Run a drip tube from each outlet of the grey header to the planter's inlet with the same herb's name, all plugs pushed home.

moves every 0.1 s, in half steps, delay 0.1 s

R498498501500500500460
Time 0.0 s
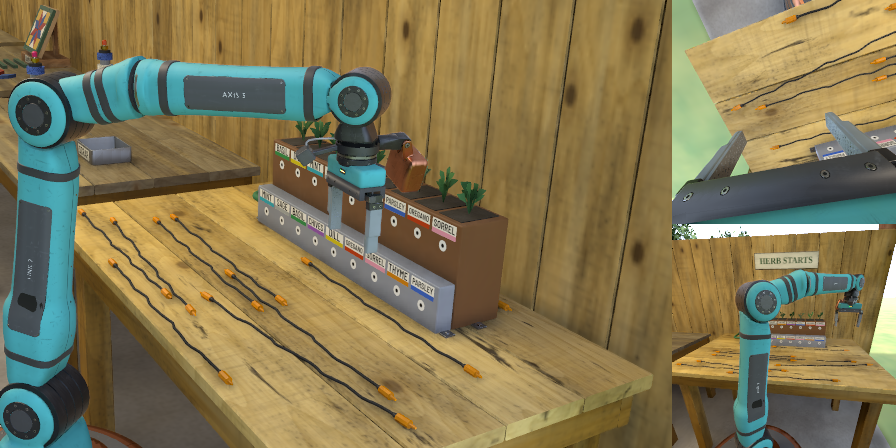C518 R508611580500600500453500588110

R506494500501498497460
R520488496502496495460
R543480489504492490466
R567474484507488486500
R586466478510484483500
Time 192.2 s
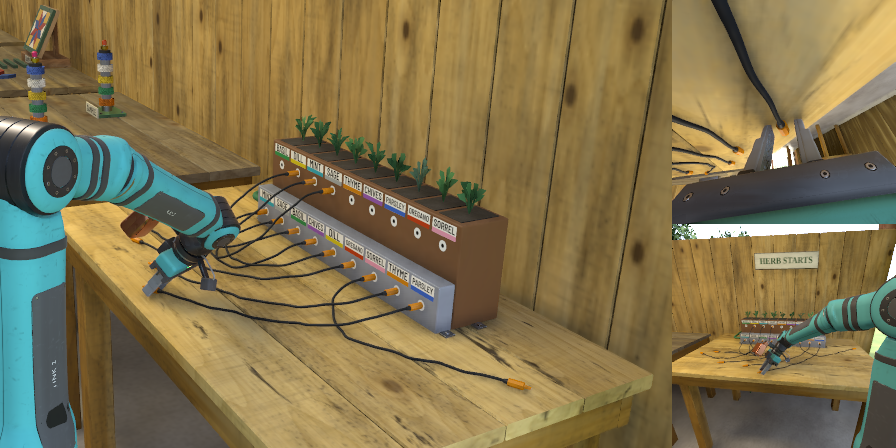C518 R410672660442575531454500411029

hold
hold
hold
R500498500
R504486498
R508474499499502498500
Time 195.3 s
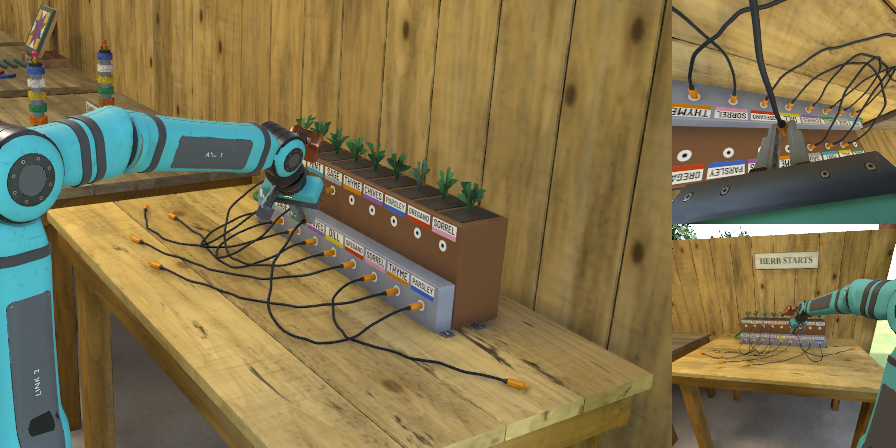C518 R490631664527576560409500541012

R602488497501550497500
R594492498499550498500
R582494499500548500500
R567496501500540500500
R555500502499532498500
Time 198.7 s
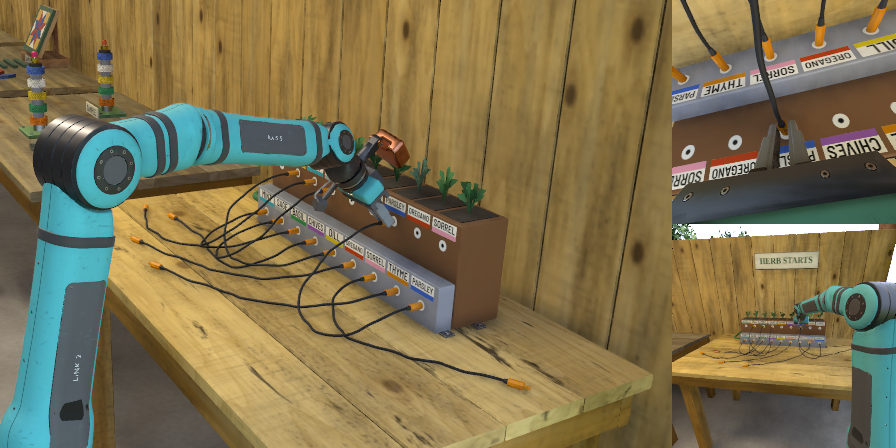C518 R530634672556575535447500585012

R518498508
R504496498501500497500
R493494494500500500500
R490494491
hold
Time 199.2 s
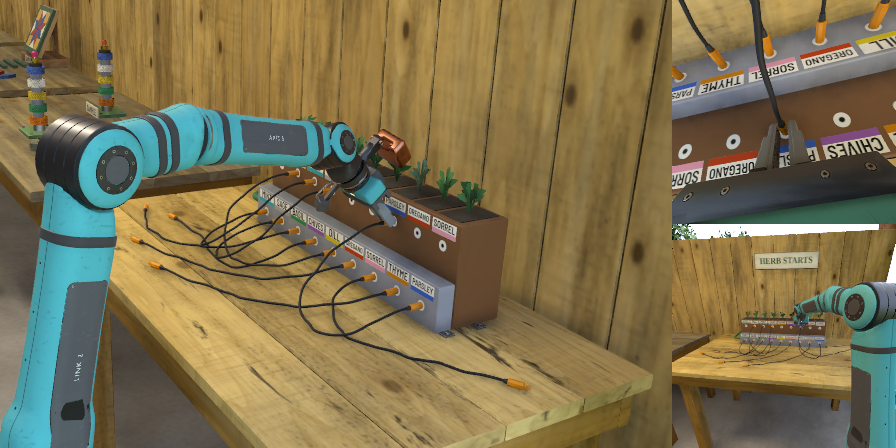C518 R531634673556575535447500585012

R493494492499500503500
hold
hold
R493494492
R497496497500500500500 B500500500
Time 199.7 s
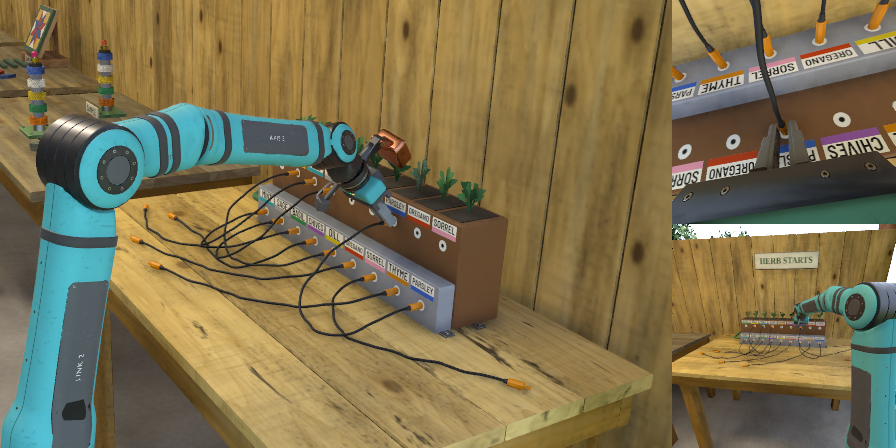C518 R531634673556575536446500584012

hold
hold
hold
R499498498
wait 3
R499498498500500500518
hold
hold
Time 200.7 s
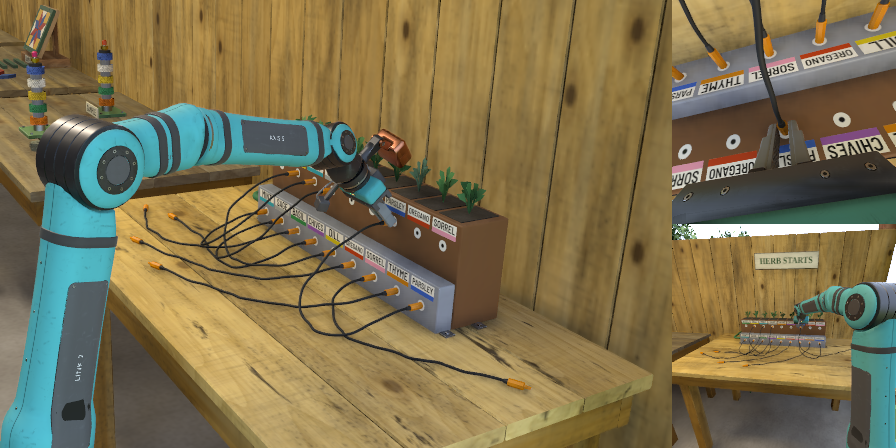C518 R531634673556575536446500584025

hold
R496492495
R485478489
R472466485
R464462485500496500500
R455472490500488500500
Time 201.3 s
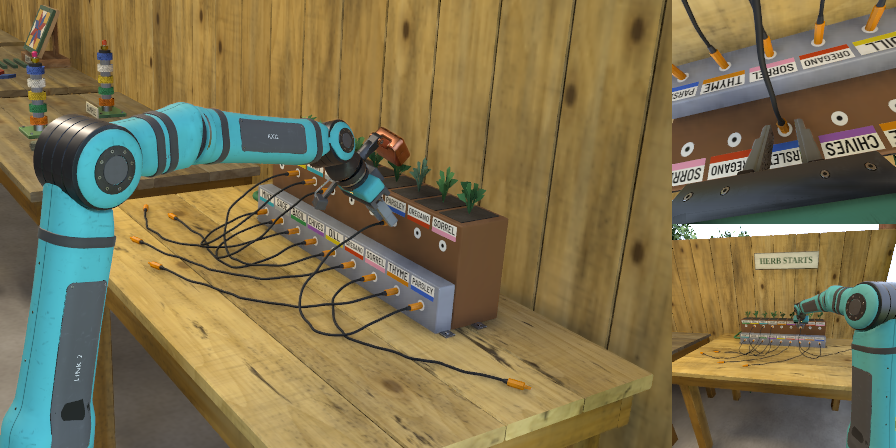C518 R529632672556575536446500584030

R437486500500476500500
R417496508500464500500
R398504514500456500500
R390508517500450500500
R386512516501448502500
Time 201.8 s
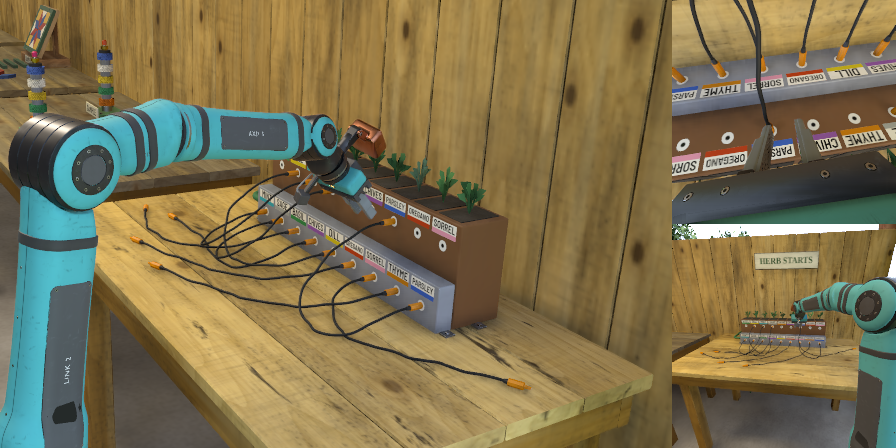C518 R519629672551575542436500577030

R386510516501448502500
R384510517501448502500
R382510518500448500500
R382510518500448500500
R382512518501448502500
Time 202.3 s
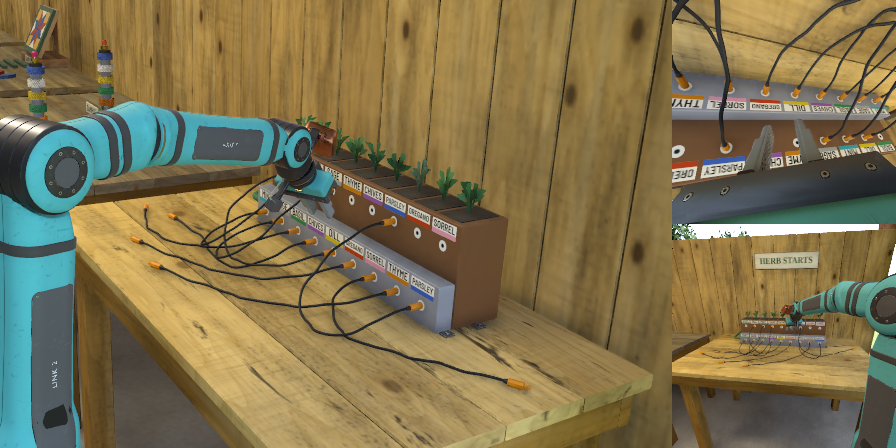C518 R494632676531575558412501547030

R384510517501448502500
R384512517499448503500
R382512518501448502500
R384514517501446502500
R384516517501446502500
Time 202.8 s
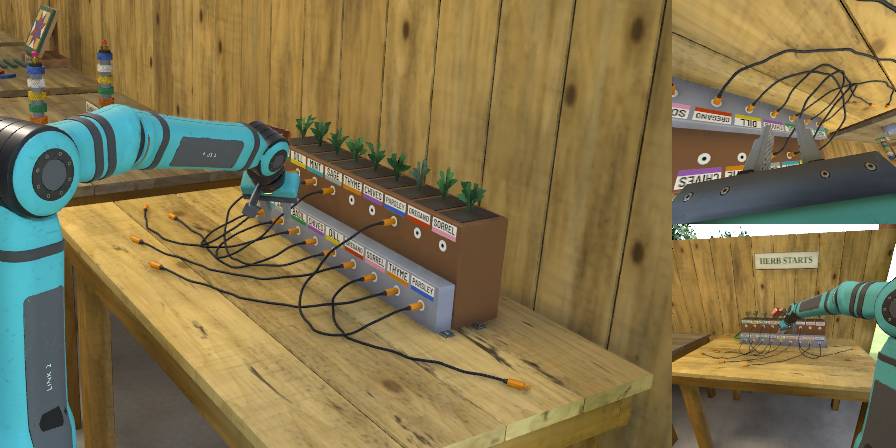C518 R471634679509575565401501513030

R386520516501446502500
R388524517500448500500
R390528517500448500500
R392534516498448501500
R394538515499448503500
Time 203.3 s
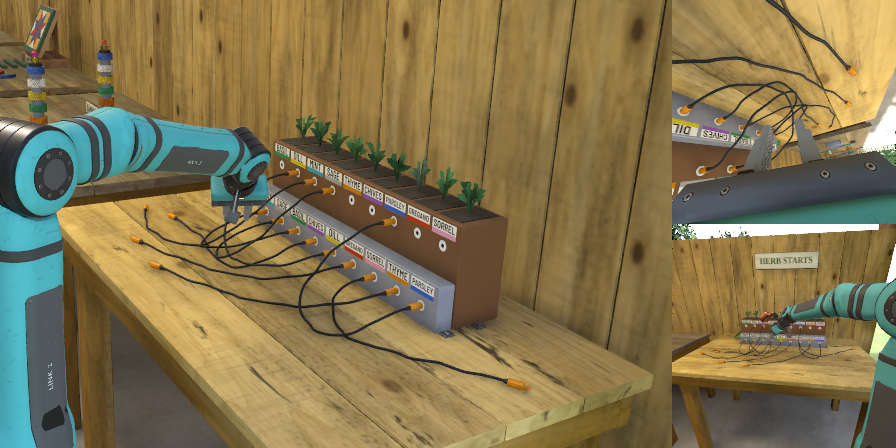C518 R448639683486575564403501478030

R396544514499448503500
R396548514501448502500
R398552514501446502500
R400554515501448502500
R406558514498450501500
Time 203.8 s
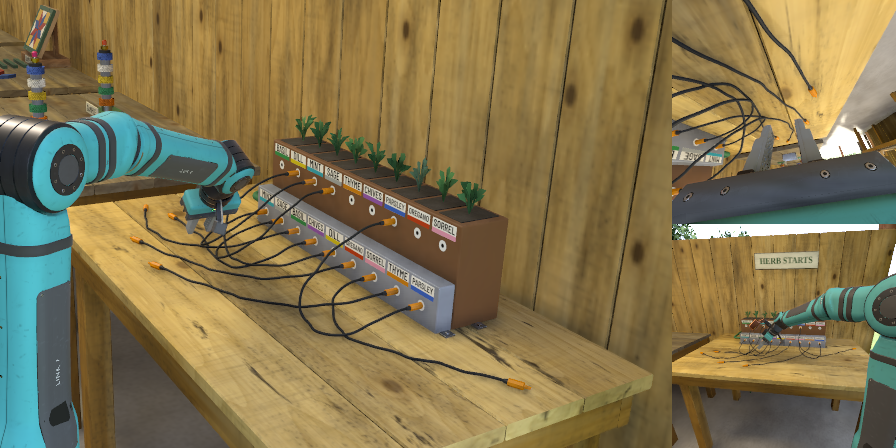C518 R427648686465576555416501445030

R415556513498454501500
R432546508498462501500
R450532505501472502500
R472516501
hold
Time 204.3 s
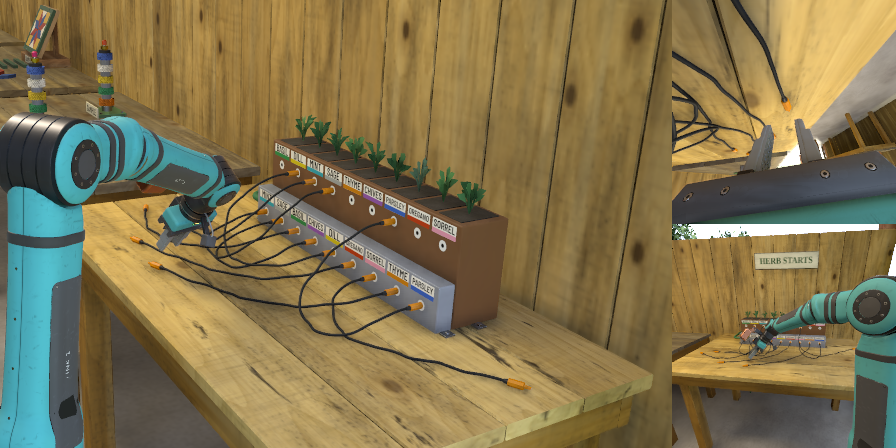C518 R412658689450576542436500423030

hold
hold
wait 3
R493508503
R487522505
R479538511
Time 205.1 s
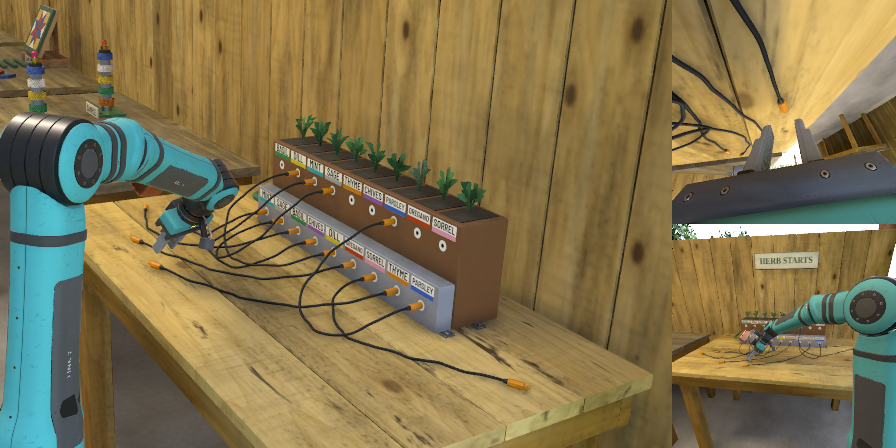C518 R410660689448575541439500421030

R475546512500498500500
R479544511
R484540509
R491532504
R494526502
